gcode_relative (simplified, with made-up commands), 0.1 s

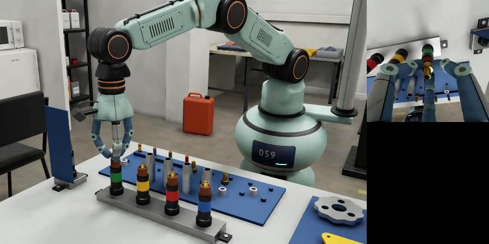R 581 -302 124, 0 0 -100, -76 -65 0, 18, tips 0 -18 145, 14 8 146, -13 12 146. Base. Camera 1252 136 469, -88 -35 -32, -37 93 2

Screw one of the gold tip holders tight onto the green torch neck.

G91 G1 X0.0 Y0.0 Z0.0 A0.0 B0.0 C0.0 S20.8
M100 (index) 1.2 -1.2 -0.1
